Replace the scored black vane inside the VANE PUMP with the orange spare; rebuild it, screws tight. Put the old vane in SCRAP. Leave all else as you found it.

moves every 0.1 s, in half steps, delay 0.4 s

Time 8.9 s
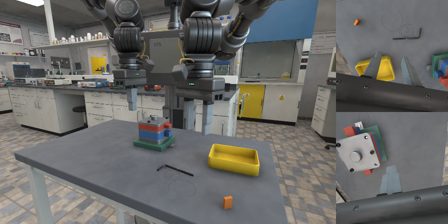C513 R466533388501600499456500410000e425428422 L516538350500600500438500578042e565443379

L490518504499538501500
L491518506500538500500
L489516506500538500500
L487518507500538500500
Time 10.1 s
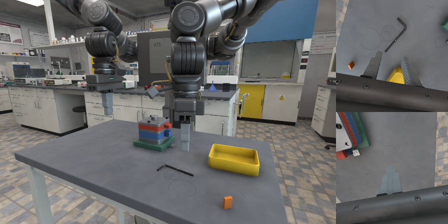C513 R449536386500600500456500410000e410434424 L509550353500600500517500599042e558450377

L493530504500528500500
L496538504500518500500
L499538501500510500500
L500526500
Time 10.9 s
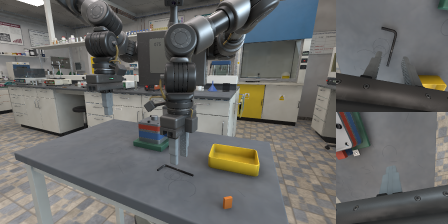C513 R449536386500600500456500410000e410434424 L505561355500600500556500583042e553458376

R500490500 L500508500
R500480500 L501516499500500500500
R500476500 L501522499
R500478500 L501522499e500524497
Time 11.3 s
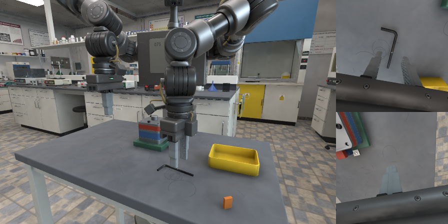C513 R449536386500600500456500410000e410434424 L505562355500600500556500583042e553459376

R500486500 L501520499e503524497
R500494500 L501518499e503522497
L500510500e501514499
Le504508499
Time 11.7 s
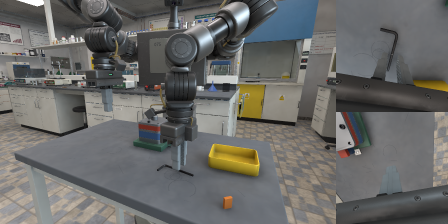C513 R449532386500600500456500410000e410432425 L505566355500600500557500582020e553461375

hold
hold
hold
L500502500500500500480
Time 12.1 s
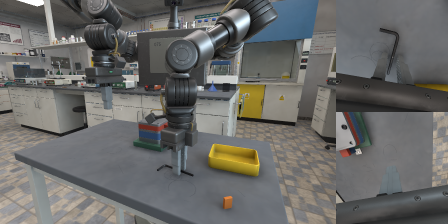C513 R449531386500600500456500410000e410430425 L505568355500600500556500583020e553465375

hold
hold
hold
hold
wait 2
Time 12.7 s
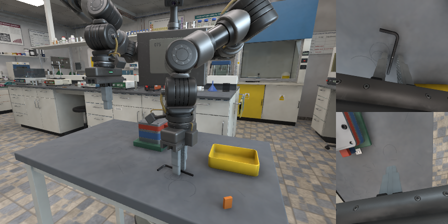C513 R449531386500600500456500410000e410431426 L505568355500600500557500582020e554466375

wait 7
L500494500
L500480500
L499464499
L500454500
L501452501
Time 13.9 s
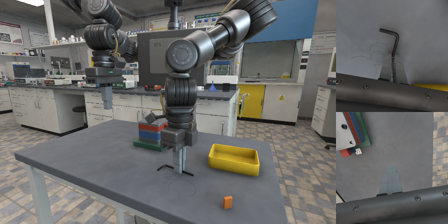C513 R449531386500600500456500410000e410431426 L505568355500600500557500582005e554466375

L501458501
L500470500
hold
hold
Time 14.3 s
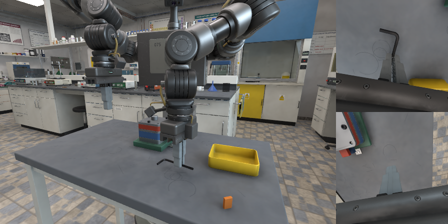C513 R449531386500600500456500410000e410431426 L505562355500600500557500582005e555461375

L500500500
hold
L500488500
L500468500
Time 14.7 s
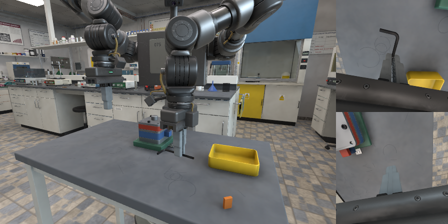C513 R449531386500600500456500410000e410431426 L505556355500600500556500583005e556457376

L501442501501500499500
L504420504503496497500
L507420510507488496500
L513442516513480493500
L517470520519474490500
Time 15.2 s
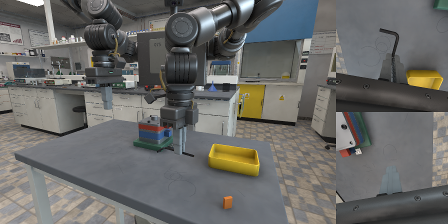C513 R449531386500600500456500410000e410431426 L505553355500600500557500582005e556455376

L518486521520470489500
L518492524521468490500
L519492526523468492500e499496501
L519492526524468493500e501494501
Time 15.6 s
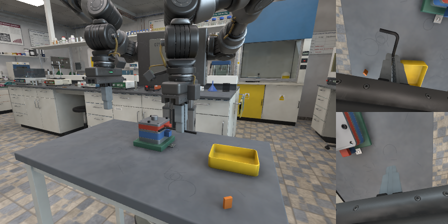C513 R449531386500600500456500410000e410431426 L507539357502600505550495586005e557446378

L518492527523468495500e507500499
L517492526523468495500
R500500500 L517492523523468497500e521506496
L517492523524468499500e527504496
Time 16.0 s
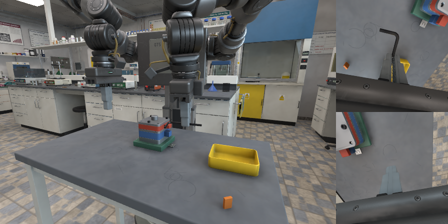C513 R449531386500600500456500410000e410431426 L511536361506598521529478593005e556446378

L517490526524468502500e537508495
L514490526524468502500e544518494
L514490526524468502500
L514490523524468505500
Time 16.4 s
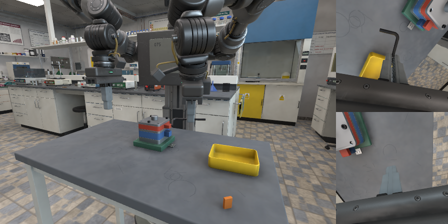C513 R449531386500600500456500410000e410431426 L514535367503593538506462592005e559447378

L512490521523468506500
L512490521524468507500
L512490521523468509500
L512490521521468510500
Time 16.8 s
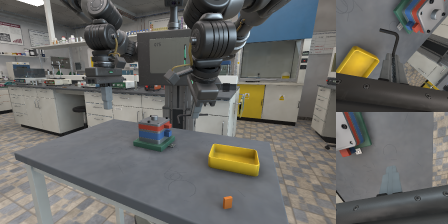C513 R449531386500600500456500410000e410431426 L517533371493586551488449585005e567450377

L512488521521468510500
L511488520521468513500
L511488520520466514500
L511488520520468514500
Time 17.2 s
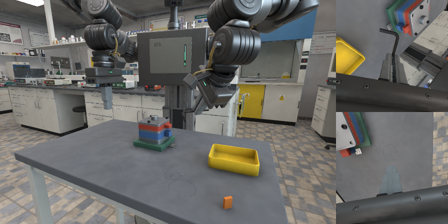C513 R449531386500600500456500410000e409431426 L519531375477576561473435571005e582457376

L511488517518468516500
L510488516517468517500
L511488514517466517500
L513488516517466520500
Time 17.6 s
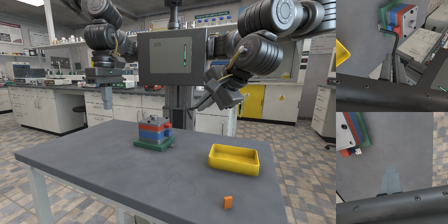C513 R449531386501600500456500410000e409431426 L522528380454563563463422551005e601467380

L513488516515468521500
L513488516512468521500
L513488513512468521500
L513486513511468523500
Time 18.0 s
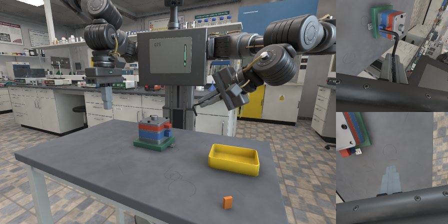C513 R449531386501600500456500410000e409431426 L524526384434549557463413532005e618478389

L513486513510468521500
L514488512508468523500
L514488512507468524500
L517486512505466523500
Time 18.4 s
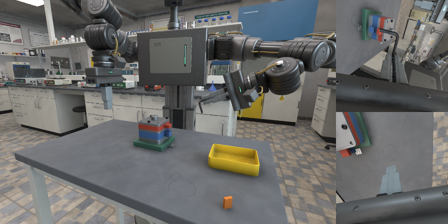C513 R449531386500600500456500410000e410431426 L527524387416533543471406515005e634487402

L517486512504466524500
L514488509503472523500
L510492507503480517500
L507496504501486510500
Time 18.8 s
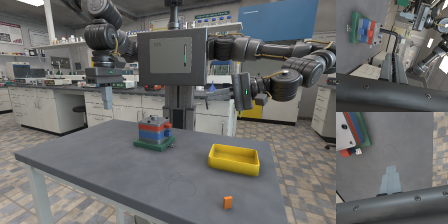C513 R449531386500600500456500410000e410431426 L530521389404517524484401504005e644490416

hold
L500500500
hold
hold
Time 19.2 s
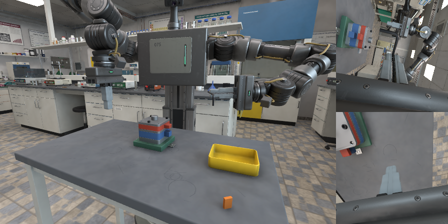C513 R449531386500600500456500410000e410431426 L532519391400503506497400500005e650489425

R516492502500514500522
R534480503500532500500 L497500500
R565464507500558500500 L482498504
R590452510500580500500 L460498508
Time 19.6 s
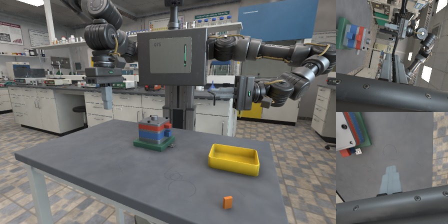C513 R449531386500600500456500410000e410431426 L533518391400500501500400500005e650489426

R607444510500596500500 L423500516
R610442510500600500500 L395500521
R597448508501590499500 L374500525
R578462508501574499500e561486497 L368500525
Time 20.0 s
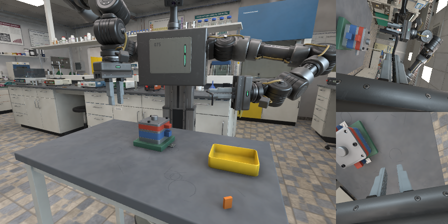C513 R458526387500600499432500427022e413429425 L530518392400500501500400500005e650490425

R549486505501548499500e543496495 L367500526e401568427
R524506505500526500500 L377500525
R507512502 L405500520
L439500512
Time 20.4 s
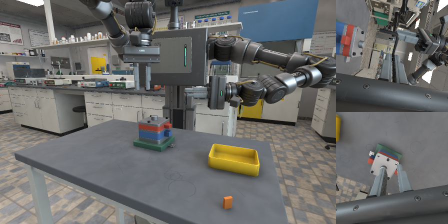C513 R479514389500600500401500484022e427427422 L509518396400499502501400500005e640501415

L470500507
hold
hold
hold
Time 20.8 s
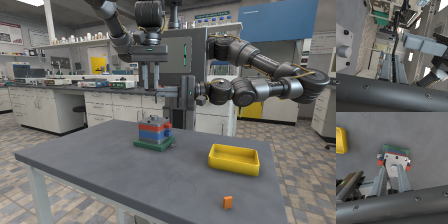C513 R484515390500600500400500502022e433427421 L488518400400500502500400500005e620514402

hold
hold
hold
R500498500
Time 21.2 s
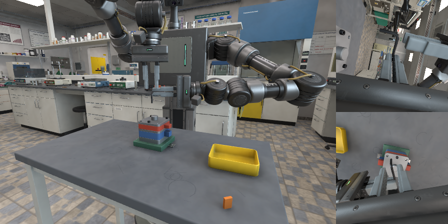C513 R484515390500600500400500501022e433427421 L484518401400500501500400500005e617516400

hold
hold
hold
R499516501
R500532503
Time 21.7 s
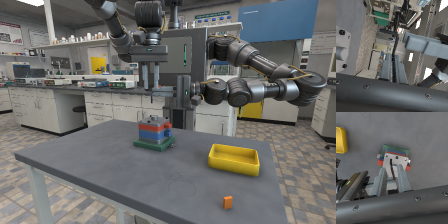C513 R484515390500600500400500501022e433427421 L484518401400500501500400500005e617516400

R501540501
R503536500
R500524500
hold
hold
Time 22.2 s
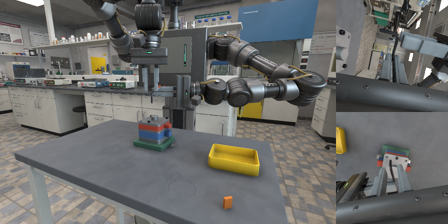C513 R484518390500600500400500501022e433429420 L484518401400500501500400500005e617516400

R500498500500500500478
hold
hold
hold
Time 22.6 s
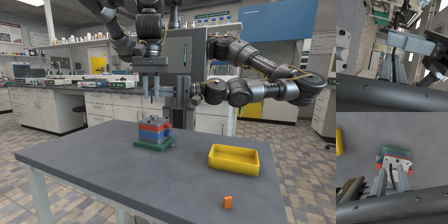C513 R484523390500600500400500501022e433432419 L484518400400500501500400500005e617516400

hold
hold
L500500500500500500520
hold
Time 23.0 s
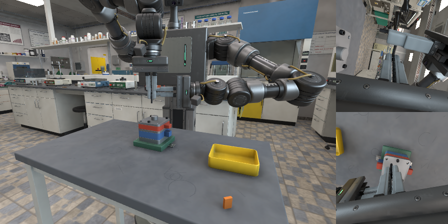C513 R484523390500600500400500501004e433432419 L484518401400500502500400500005e617516400

hold
hold
hold
hold
hold
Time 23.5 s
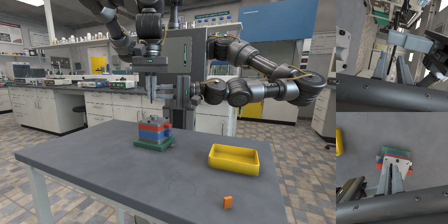C513 R484523390500600500400500501004e433432419 L484518400400500502500400500020e617516400

L520500500
L542500498
L578500488
R501502504500502500500 L608498479
R497516508500516500500 L626498475
R493534515500530500500 L630500474
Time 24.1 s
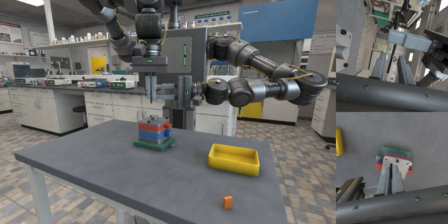C513 R484523390500600500400500501004e433432419 L486518400400500502500400500025e618515401

R486558525500544500500 L626500472
R483574531500548500500 L619500473
R487564521500526500500 L592500480
R494540508500498500500 L561500485
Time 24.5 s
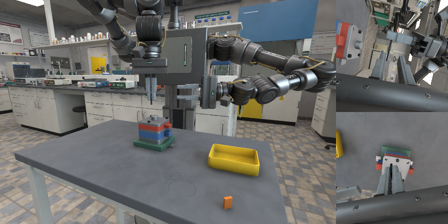C513 R484524390500600500400500506004e432433418 L506518397400500501500400500025e635505411

R500516503500490500500 L528500492
R501504501500494500500
L500500500
hold
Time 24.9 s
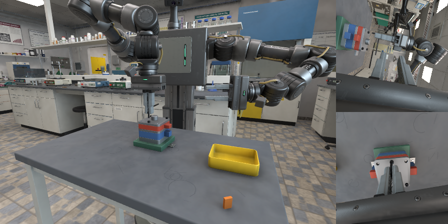C513 R481538395500600500405500531004e428443415 L531518392400500501500400500025e649491425

hold
R500502500
R500504500
R500506500
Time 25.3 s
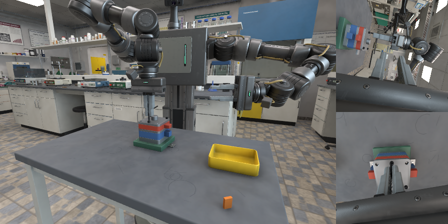C513 R481539395500600500404500527004e428445414 L533518391400500502500400500025e650490426

R499506501500498500500
R499506501500484500500
R497506500500468500500
R497506500503460500500
R497506500503458500500
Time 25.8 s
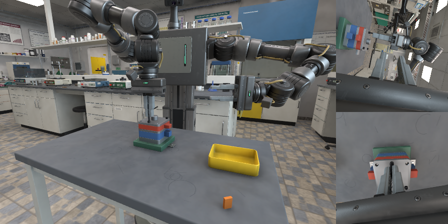C513 R481540395500600500404500527004e428445414 L533518391400500502500400500025e650490426

R497506500500460500500e506490503
R497506500500458500500
R497506500500458500500
R497506500500458500500
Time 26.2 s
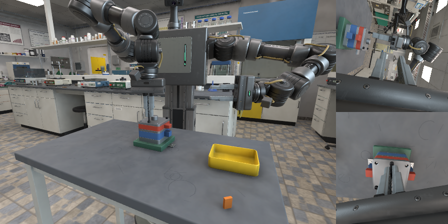C513 R481540395500600500400500509004e428444414 L533518391400500502500400500025e650490426

R497508500500458500500
R497510500501462501500
R497510500501476501500
hold
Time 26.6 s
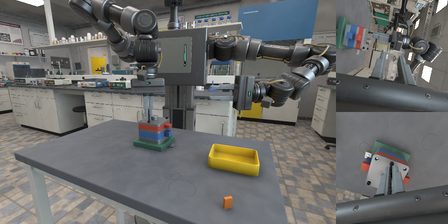C513 R481540395500600500402500480004e429442415 L533518391400500502500400500025e650490426

hold
hold
R500502500500504500500
R500494500500512500500
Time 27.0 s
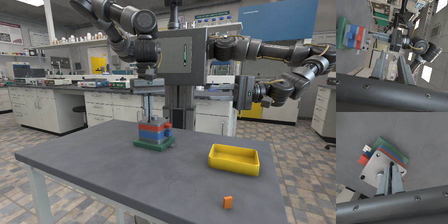C513 R480540395500600500410500457004e430441416 L533518391400500502500400500025e650490426

R500492500500534500500
R501494499500558500500
R503500500500576500500
R503502500500580500500e499512496
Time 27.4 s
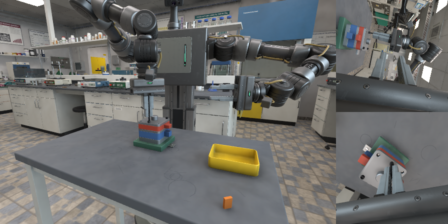C513 R480540395500600500410500457004e429441416 L533518391400500502500400500025e650490426

R503502500500566500500
R503500500501544499500
R501500501501522499500
hold
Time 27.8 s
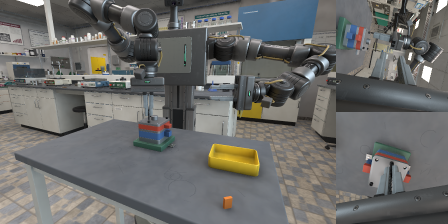C513 R481539395500600500400500500004e429443415 L533518391400500502500400500025e650490426

L499500501
hold
hold
hold
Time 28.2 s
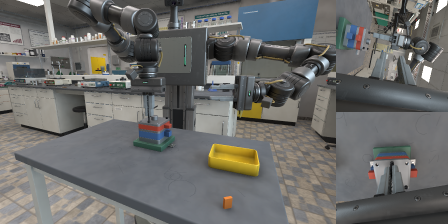C513 R481539395501600500404501528004e428444415 L533518391400500502500400500025e650490426

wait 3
R503502500
R503504500
R500506500
R499508499500498500500
R497506500500484500500
R497506500500468500500
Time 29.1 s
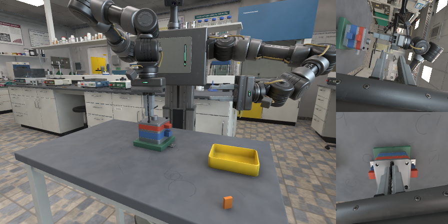C513 R482539395501600500404501527004e428444415 L533518391400500502500400500025e650490426

R497506500500460500500
R497506500501458501500
R499506499500458500500
R499506499500458500500
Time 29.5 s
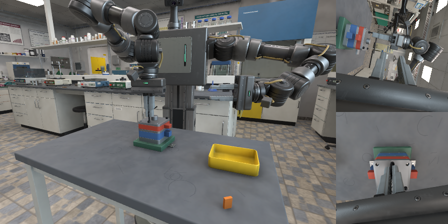C513 R482540395501600500402501520004e429445414 L533518391400500502500400500025e650490426

R499506499500458500500
R499506499500458500500
R499508499500458500500
R499510499500462500500e507492502
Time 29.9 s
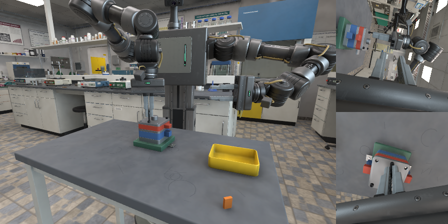C513 R481540395500600500400500491004e429443415 L533518391400500502500400500025e650490426

R500510500500476500500
hold
hold
hold
